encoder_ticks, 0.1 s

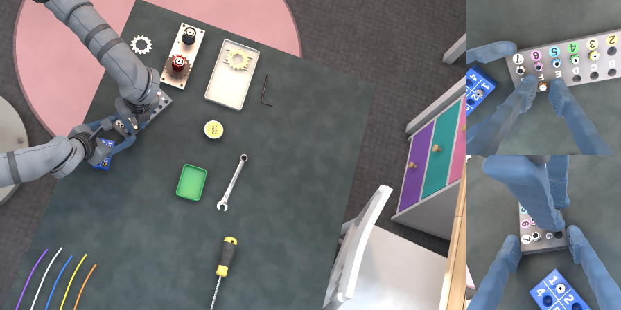R joints 42 13 -54 69 83 -56 -24, 627 79 23, 27 70 -67, 93 -35 0, 59. L joints 55 4 -41 50 75 -117 24, 657 110 39, 0 0 -100, 67 74 0, 15. Camera 875 -466 1576, 3 37 -93, 91 37 18
2527,2193,1433,2832,2989,1410,1771,59,2675,2097,1576,2619,2896,718,2327,15

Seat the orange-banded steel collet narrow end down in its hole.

2527,2193,1433,2833,2988,1410,1772,54,2669,2094,1580,2612,2882,732,2382,15
